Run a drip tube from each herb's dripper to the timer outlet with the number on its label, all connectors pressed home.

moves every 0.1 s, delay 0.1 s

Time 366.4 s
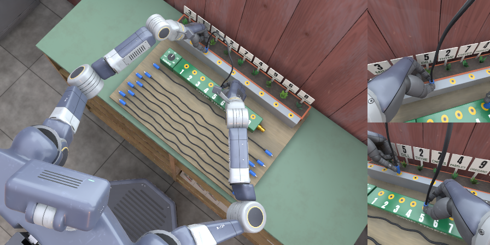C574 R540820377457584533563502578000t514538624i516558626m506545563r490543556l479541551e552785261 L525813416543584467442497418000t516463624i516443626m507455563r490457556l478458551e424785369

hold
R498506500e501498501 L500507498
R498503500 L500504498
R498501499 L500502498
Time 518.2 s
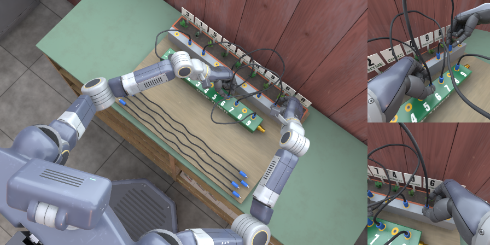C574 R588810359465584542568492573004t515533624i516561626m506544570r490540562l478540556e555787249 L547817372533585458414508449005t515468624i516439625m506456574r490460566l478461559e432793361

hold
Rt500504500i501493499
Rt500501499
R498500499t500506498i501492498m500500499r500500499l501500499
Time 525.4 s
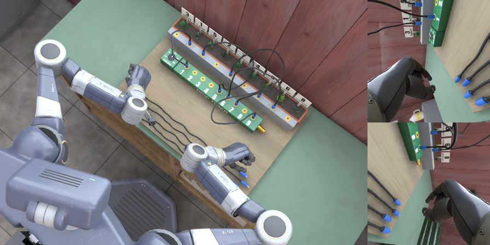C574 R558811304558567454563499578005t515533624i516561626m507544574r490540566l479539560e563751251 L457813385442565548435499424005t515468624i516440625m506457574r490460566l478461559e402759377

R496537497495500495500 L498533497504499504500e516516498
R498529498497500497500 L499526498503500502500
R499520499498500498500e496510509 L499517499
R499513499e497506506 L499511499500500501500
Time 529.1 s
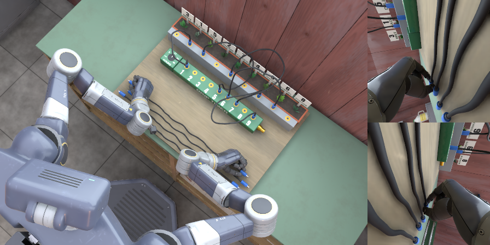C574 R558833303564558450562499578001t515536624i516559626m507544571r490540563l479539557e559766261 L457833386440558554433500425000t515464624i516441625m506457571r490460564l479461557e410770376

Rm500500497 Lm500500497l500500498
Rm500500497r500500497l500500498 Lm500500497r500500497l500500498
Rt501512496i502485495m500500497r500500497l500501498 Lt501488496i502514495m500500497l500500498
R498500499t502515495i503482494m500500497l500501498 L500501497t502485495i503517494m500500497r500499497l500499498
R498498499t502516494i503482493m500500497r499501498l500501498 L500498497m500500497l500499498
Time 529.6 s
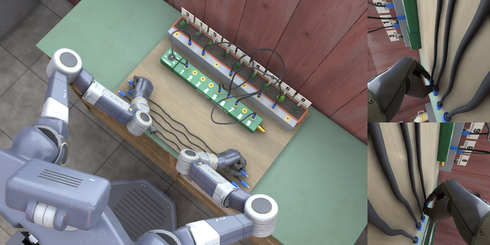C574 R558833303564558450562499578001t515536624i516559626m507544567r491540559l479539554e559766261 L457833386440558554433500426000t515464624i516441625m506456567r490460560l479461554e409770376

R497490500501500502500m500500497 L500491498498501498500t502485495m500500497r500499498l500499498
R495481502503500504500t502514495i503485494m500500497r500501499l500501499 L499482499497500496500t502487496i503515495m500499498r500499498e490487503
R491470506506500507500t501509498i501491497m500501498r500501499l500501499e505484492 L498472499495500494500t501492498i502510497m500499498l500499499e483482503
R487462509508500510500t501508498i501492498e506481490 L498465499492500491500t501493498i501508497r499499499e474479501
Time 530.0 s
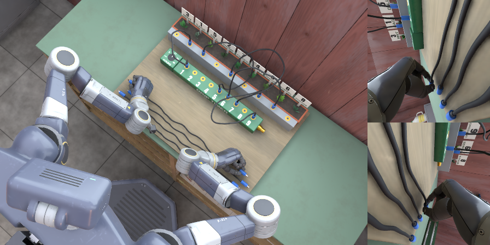C574 R556829304562561451562500578001t515535624i516557626m507545564r490541557l478540552e560764260 L457829386442561553433500426000t515464624i516442626m507456564r490459557l478459552e407768376

R484455512510500512500r500502499e505483487 L498458500490499489500r499498499
R483452513511500514500m500500501e504475489 L498454501489499487500
R483451515511500515500i502491496 L499453502488499486500i501507498m500500501r500499500
R482451517512501515500t502511497i502489496e499462494 L500453504488499486500
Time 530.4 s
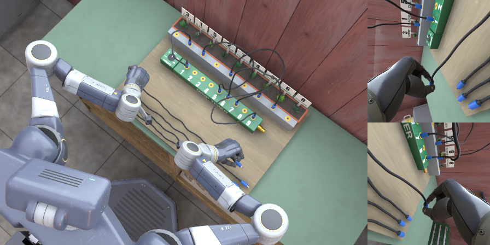C574 R549811309549578461562500578002t515535624i516558626m507545563r490542556l478541551e562754254 L457812386453577543433500425001t515465624i516442625m507455563r490457556l478459551e393758376

R483453519512501515500t501509497i501491497e499465494 L502454506488500486500
R485454522512500514500t501511497i501490497m500500499e500484494 L504455508488500486500
R486455523511500515500t501509497i501491497l500501500e500495498 L505455510488499487500
R486456524512500515500t501508498i501492497e498497504 L507455512489499487500
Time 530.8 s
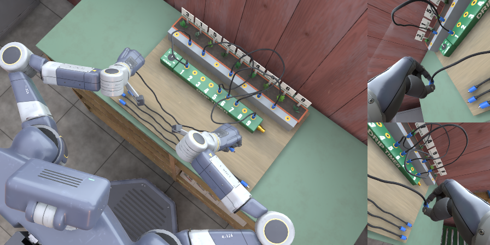C574 R541790319530593477562499578001t515535624i516558626m507545564r490543556l478541551e562742251 L459793388471592526434501425001t515465624i516441626m507455564r490457556l478459551e380754372

R486457525512500515500e498498507 L507456512489499486500
R486457525512500514500e497498510 L507457512488499486500
R487460528512500514500m500500501e496498513 L509460514488499486500
R487466532512500515500e496501515 L511464517488500486500
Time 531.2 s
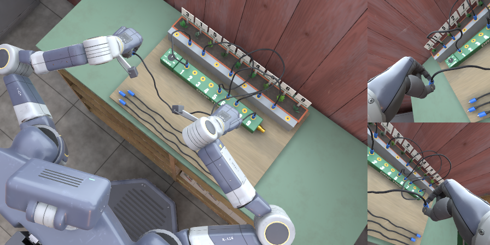C574 R534771331508600494563500578002t515535624i516558625m507545563r490543556l478542551e561741254 L463773393491599509435500424001t515465624i516441626m507455564r490457556l478459551e377752371

R488473537512501515500 L515469522489500486500
R489478541512501515500 L519474525489499486500
R489481544512500514500t502510497i502491497 L522479529488499486500
R489483545513500514500t502511497i502490497m500500499 L523483531488499486500
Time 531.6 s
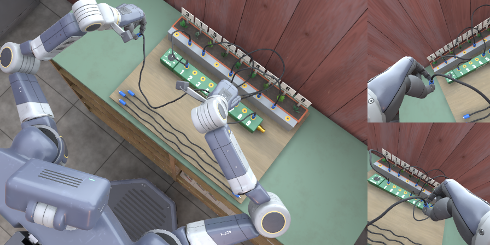C574 R528758349485598512563501578002t515535625i516558625m507545564r490543556l478542551e559742263 L470759402512599490436501423001t515465624i516441626m507455564r490457556l478459551e383753373

R491488545512500514500t502513496i502488496 L524486532489499487500t502492497i501509497
R494494545511500513500t503515495i502486495 L525489533490499487500t502490497i501511497
R498502544510501511500t502516494i502484494 L526496534491499488500t502488496i501512495m500500499e529499505
R501511542508501509500t503518494i503483494 L527505534492499490500t502486496i502514495e531498504
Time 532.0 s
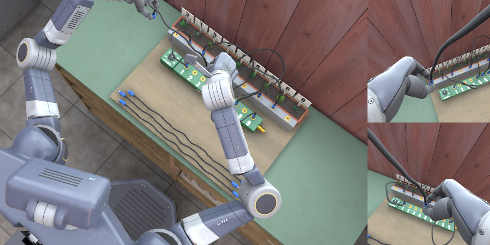C574 R523753370465589528563501578001t515535624i516558626m507545563r490543556l478542551e554747274 L482752416532591473436500423001t515465624i516441626m507455564r490457556l478459551e395753377

R503523536506500506500t502517494 L526515532494499493500t502485495i502515494r500500499
R505534527504500503500i503483493 L523524528496499495500t503483494i503516494
R504543516503500502500i502482493 L517533520498499496500
R502549507 L511540513499499497500t502483494
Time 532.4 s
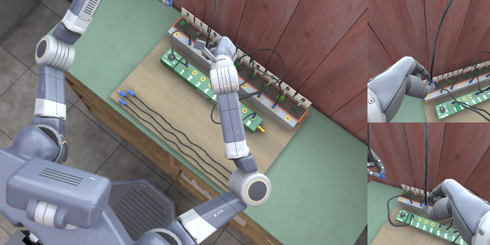C574 R524762387456583535563501578001t515536624i517558626m507545563r490543556l478542551e550756280 L494758431542583464436499423001t515464624i516442625m507455563r490457556l478459551e409753378

R501552501t502514495i502485494e500530493 L505546506t501486495i502514495
R500553499t502509497i501490497e500527491 L502550500t501491497i501509497
R500553498t501507498i500492497 L500552498t501493498i501507498
R500553498 L499551498e497528494
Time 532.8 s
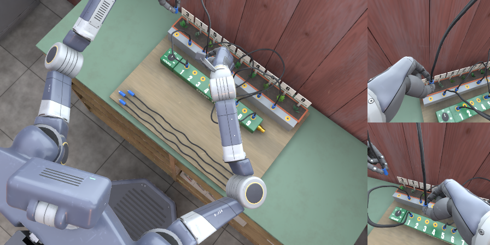C574 R524785390455582536563500578001t515535624i517558626m507545563r490543556l478542551e550769278 L497779435545581463437499422001t515464624i516442625m507455563r490457556l478459551e411765377

R500549498m500500501 L499547498m500500501e498522495
R500544498 L500540498r500500501
R500534498 L500532498
R500525498 L500524498
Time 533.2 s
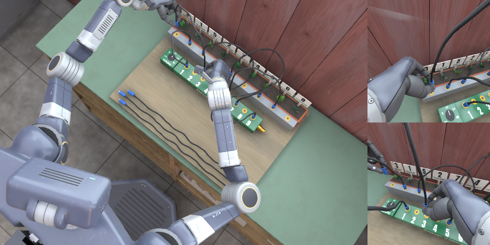C574 R524807390455582536563500578002t516535624i516558625m507545563r490543556l478542551e547781274 L497800435545581463437499422001t515465624i516441626m507455563r490457556l478459551e409776374

R500516499 L500515498
R499509499e499502500 L499508498
R500503498e500499501 L499503499
Re500499501
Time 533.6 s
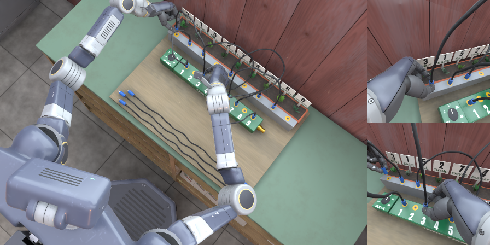C574 R524815390455582536563500578002t516535624i516558625m507545564r490543556l478542551e546785273 L497808434545581463437500422001t515465624i516441626m507455564r490457557l478459551e410780373

hold
hold
L500498498
hold
L500498497
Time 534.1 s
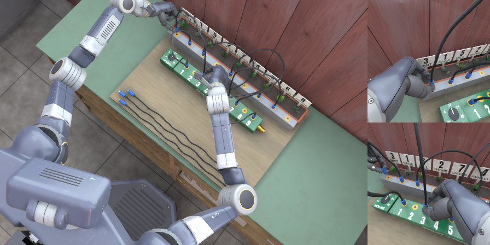C574 R525816390455582536563500578002t516535624i516558625m507545564r490543556l478542551e546785273 L497808435545581463437500422001t515465624i516441626m507455564r490457557l478459551e410780373

hold
L500499497
R500499498
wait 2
R500503499499500498500 L500502498503500501500
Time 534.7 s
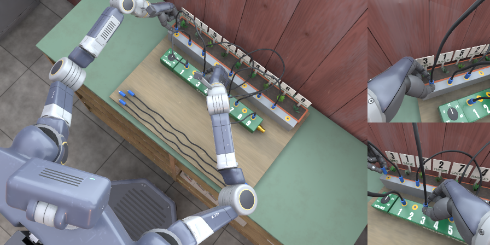C574 R525815390455582536563500578002t516535624i516558625m507545564r490543556l478542551e546785273 L497808434545581463437500422001t515465624i516441626m507455564r490457557l478459551e409780372

R500506499498500495500 L500505498506501502500
R500506499 L500506498
R500506498 L500505498502500500500
R500506498t500509497i501491497 L501505498
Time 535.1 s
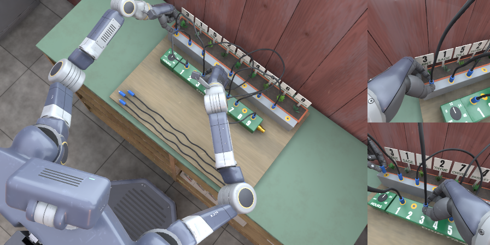C574 R525817390459584535563499578002t516535624i516558625m507545564r490543556l478542551e546785274 L497811434543584467437503423001t515465624i516441626m507455564r490457557l478459551e409782372

R500506498t501511497i502489497 L501504499
R501507498t501513496i502487496m500500499 L500503499
R501507498t501514495i502485495 L500504498
R501506498t501516495i503483494 Lt501492498i501509497
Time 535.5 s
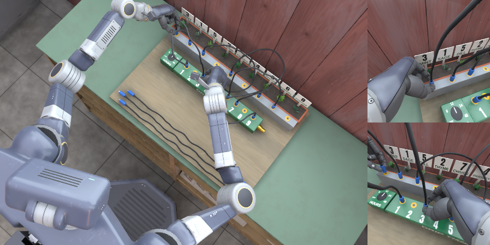C574 R525819390460585534563498578001t515535624i516558626m507545563r490543556l479542551e545785274 L497812434544584468437503423001t516465624i516441626m507455564r490457557l478459551e409783371

Rt501518494i503482493 Lt501490497i501511496r500500499
Lt501488497i502512496m500500499
Ri503482493 Lt501486495i502513495
Lt501485495i502515495
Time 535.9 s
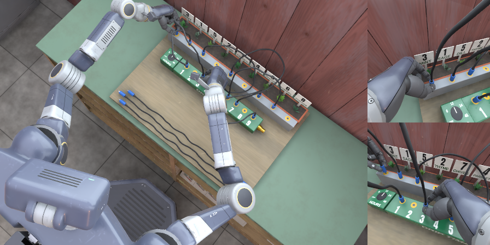C574 R525819390460585534563498578001t515535624i516557626m507545563r490543556l479542551e545786274 L497812434544584468437504423001t516464624i517442625m507455563r490457556l478459551e409783371

Lt501483494i502517494
hold
Li503517493
hold
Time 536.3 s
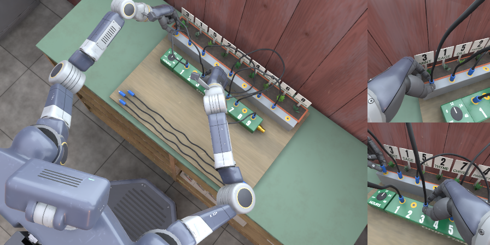C574 R525819390459585534563498578001t515535624i516557626m507545563r490543556l479542551e545786274 L497812434544584468437504423000t517464624i516442625m507455563r490457556l478459551e409783371

hold
hold
hold
R501507498t502522492i504479491r499500500 L500503499t500480492i503519492
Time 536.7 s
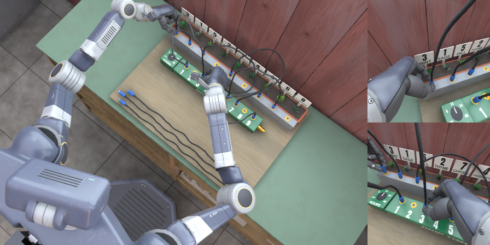C574 R525819390459585535563498578001t515535624i516557626m507545563r490543556l479542551e545786274 L497812434544584468437504423000t517464624i516442625m507455563r490457556l478459551e409783371

R501510498t503529487i506472486 L500505499t501473488i505526487
R502511497t503530486i506471485 L500507499t502472487i506527486
R502512497i506471485 L500508499i506528486
R502514498 L500509499
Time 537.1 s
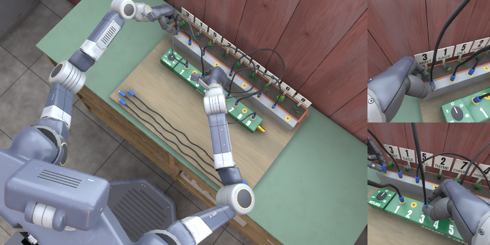C574 R525820390459584535562498578000t516536624i516557626m507545563r490543556l478542551e545786274 L497813434544584468437504423000t517463624i516443625m507455563r490457556l478459551e409783371

R502515498 L500510499
L500510499
Lt500473488
R501510497 L501506498
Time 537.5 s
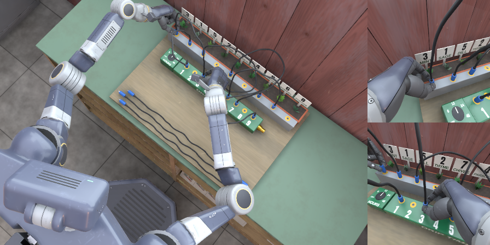C574 R525821390459584536562497578000t518537624i516558626m507545563r490543556l478542551e544787274 L497813435544584469437504423000t518463624i516443625m507455563r490457556l478459551e409784371

R500507497 L501503497
R500505498 L501501497
R499504497 L501499497t498473488
R499503497
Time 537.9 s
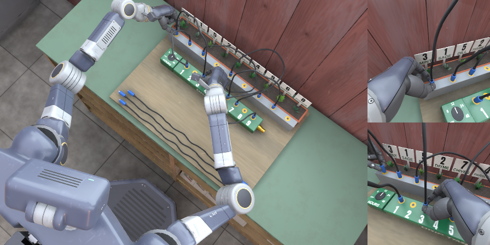C574 R525820390459584535563498578000t518537624i516558626m507545563r490543556l478542551e545787274 L497813435544584468437504423000t518463624i516443625m507455563r490457556l478459551e409783371

hold
hold
hold
hold
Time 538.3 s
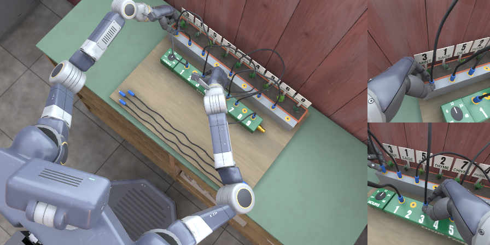C574 R525820390459585535563498578000t517537624i516558626m507545563r490543556l478542551e545786274 L497813434543584468437503423000t517463624i516443625m507455563r490457556l478459551e409783371

hold
R500504497
hold
hold
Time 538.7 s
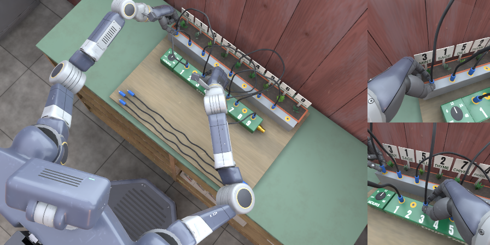C574 R525820390459584535563498578000t517537624i516558626m507545563r490543556l478542551e545787274 L497813434543584468437503423000t517463624i516443625m507455563r490457556l478459551e409783371

hold
R500499499500500500500
hold
hold
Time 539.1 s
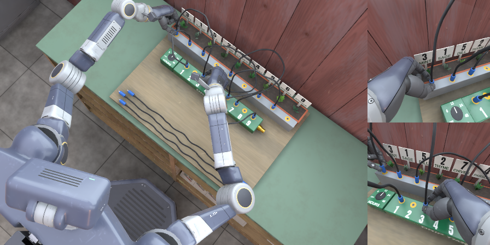C574 R525820390460585534563498578000t517537624i516558626m507545563r490543556l478542551e545786274 L497813434543584468437503423000t517464624i516443625m507455563r490457556l478459551e409783371

hold
R500499499500500500500
hold
hold
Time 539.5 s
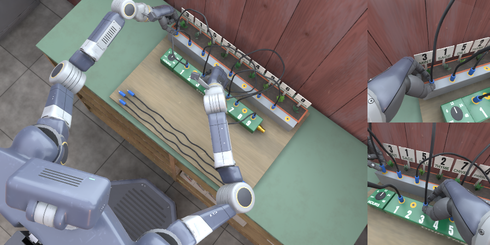C574 R525820390460585534562498578000t517537624i516557626m507545563r490543556l478542551e545786274 L497813434543584468437503423000t517464624i516443625m507455563r490457556l478459551e409783371

hold
Lt498472488
Rt501526489i505473487m499500501 Lt499486495i503515494
Rt500515495i503484494m499500502r500500503l501498502 Lt501500500i500501500
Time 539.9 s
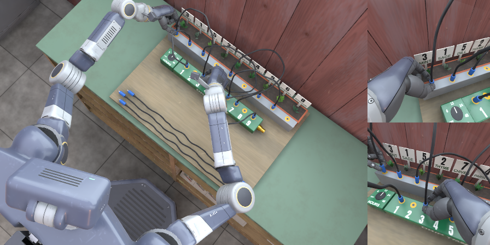C574 R525820390460585534562498578000t517537624i516557626m507545563r490543556l478542551e544786274 L497813434543584468437503423000t516464624i516443625m507455563r490457556l478459551e409783371

Rt498501499i500499498m500499506r501497505l501498506 Lt501501500i500498500
Rt498496500i499504500m500499506r500498505l501498507 Lt500502500i499498500
Rt498496500r500499503l500499506
Ri500503500m500500502r500500502l500499506 Li500499500
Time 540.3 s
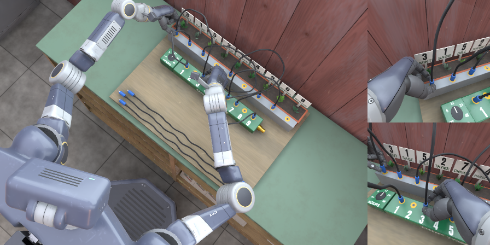C574 R525820390460585534562498578003t515534624i516560625m506544569r490540562l479540557e545786274 L497813434543584468437503423004t517466624i516440625m507455563r490457556l478459551e409784371

R499497497502501500500i500501500m500500502r500500502 L500494497501500499500
R498491496506501498500m500500502r500500502 L500487496504500497500
R498490496506500497500m500500502r500500502 L500486496504500497500
R498493497m500500502r500500502l500500499 L500491497
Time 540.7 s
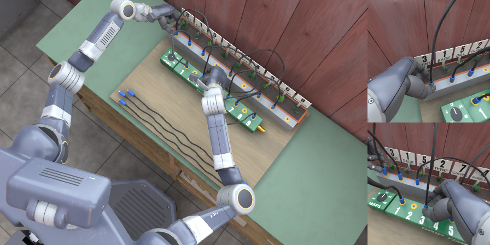C574 R524818390462584538563493577006t515532624i516562626m506544571r490541564l479539561e545787273 L497810434545584471437507423004t517467624i516439625m507455563r490457556l478459551e407784371

Rm500500502 Lt499501500i500501500m500501503r500501502l500501501
R500500499501500500500m500500502l500500498 Li499500500m500501504r500501504l501503503
Lm500503506r500503505l501502505
Rt500501500m500500501 Lt499501500i500499500m500500507r500501506l500501503
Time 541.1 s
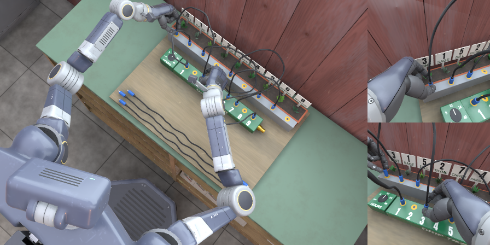C574 R524817390463584540563491577006t515532624i516562626m507544573r490540566l479539560e545787272 L497809434546584471437508423004t516467624i515439625m507457566r490459559l479461553e407784371

Ll500500502
Lt499500500m500499503r500499503l500500502
Lm499500502r500500502
R500499500 L500499499m499500502r500500502
R501499502i500499500 L501499501i500501500m500500502l501500503
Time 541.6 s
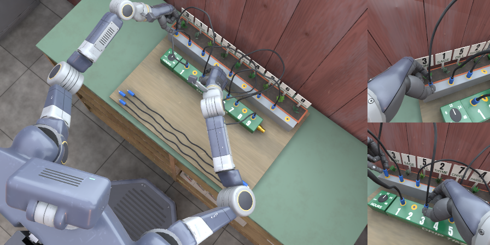C574 R524817390463584540563491577005t515533624i516562626m507544574r490540566l479539560e545788272 L497809434546584471437508423005t515468624i516438625m507457572r490459564l478461557e407784371

Rt500505500i500495500 L501499501t500495500i500505500
R500498500
Rt500505500i500494500 Lt500495500i500505500
Rt500505500i501494500 Lt500495500i501505500
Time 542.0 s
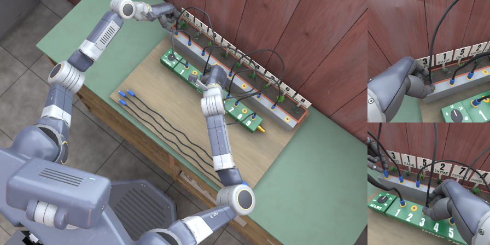C574 R524817391463584540563491578000t515536624i516558626m507544574r490540566l479539560e545787273 L498809435546584471437508423000t515465624i516442626m507457574r490459566l479461560e408784371

Rt500505500i500498500 Lt500499499i500502499
Rt500503499i501495498 L500499499t500493498i501508498m500500499r500500499l500500499
Rt501509497i502489497m500500499r500500499l500500499 Lt501490497i502511497m500500497r500500497l500500497
Rt501513495i503484495m500500497r500500497l501500497 Li502510497
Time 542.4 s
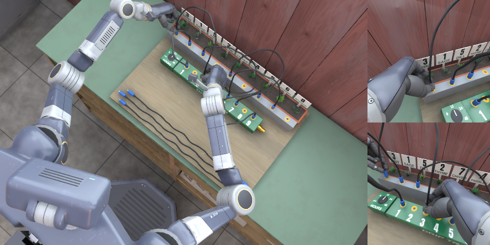C574 R524816391463584540563491577000t515538625i516557626m507544574r490540566l479539560e545787273 L498809435546584471437508423000t515463624i516444626m507457574r490459566l479461560e408784371

R500500498t501513496 L500499497i502510497m500500497r500500497l501500497
R499501496m500500497r500500497 L499500496t500490497m500500497r500500497l501499497
R499503496m500500497r500500497l501500497 L499502497t500490497m500500497
R499506497t501514495i502485494m500500497 L499504497m500500497r500500497l500500498
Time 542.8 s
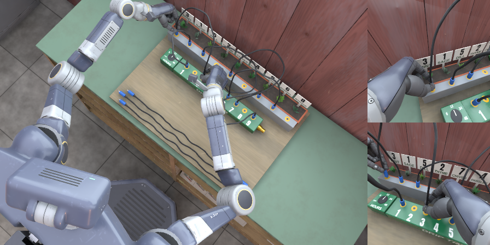C574 R524816390463584540563491577000t516538625i517555626m507544571r490540563l479539557e545787272 L498809434546584471437508423000t516463625i517445626m507457570r490460562l479461556e407784371

R500508497m500500497r500500497 L499507498t500489497i501510496m500500497r500500497l500500498
R501511497m500500497r500500497l500500498 L499509499t500488496i501512495m500500497l500500498
R501511498m500500497l500500498 L500509499t501487496i502513495m500500497r500499498l500499498
Lr499499498
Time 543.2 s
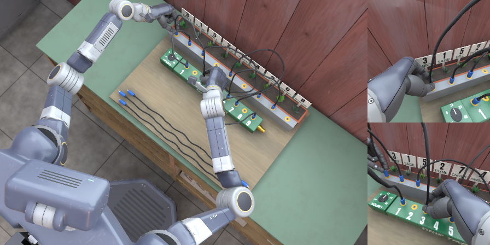C574 R524817389463583541562490578000t516539625i518555626m507544567r491540560l479539554e545788272 L497810434547584472437509423000t516462625i516445626m507457566r491460559l479460553e407785370

R501510500m500500497r499501498l500501498 Lm500499498l500499499
R501510500498501500500 L501508499500500501500r499499499l500499499
hold
hold
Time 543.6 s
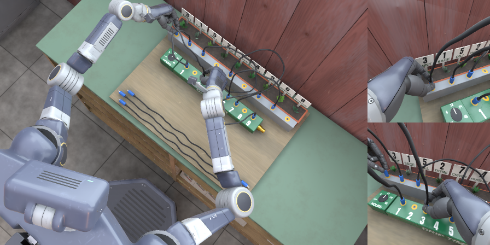C574 R524817390463583541562490578000t517539624i518555626m507544564r490541557l479540552e545788272 L497810434547584472437509423000t517462625i517445626m507456563r490459557l478459552e407785370

Rm500501499r500502499l500501499 Lm500499499r500498499
hold
hold
hold
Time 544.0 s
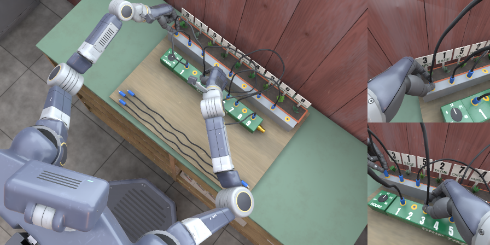C574 R524817390463583541563490577000t517539624i518555626m507545562r490542556l479541551e545788272 L497810434547584472437509423000t517462625i517445626m507455563r490457556l478459551e407785370

hold
hold
R500510498
R500511497 L500510498
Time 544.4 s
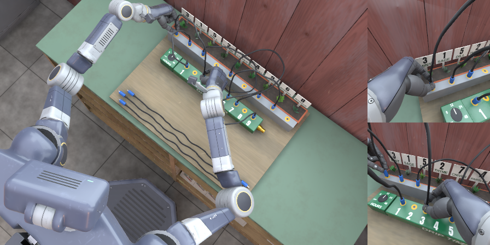C574 R524817390463583541563490577000t517539624i518555626m507545562r490542556l478541551e545788272 L497810434547584472437509423000t517462625i517445626m507455562r490457556l478459551e407785370

R501514497 L500513498
R502517498 L500516499
R502520499 L500519500
R503523500 L500521501
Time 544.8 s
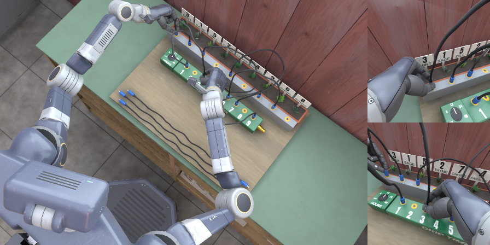C574 R524818389463583541562490577000t517540624i518555626m507545562r490543556l479541551e544789271 L497810434547584472437510423000t518462625i518445626m507455562r490457556l478459551e407786370

R503526500 L500524501
R503528500e498505499 L501527501
R503528500 Lt497492497i500509497m500500501r500501501
L500523501m500501502r500501502l500500501
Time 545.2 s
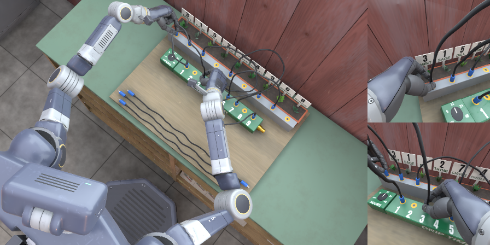C574 R524819389463583542562489578000t519540624i519555626m507545562r490543556l479541551e544789271 L497812434548583473437511423000t519461624i518444626m507455562r490457556l478459551e408787370

hold
hold
L499523501m500500502r500500501l501501501
hold
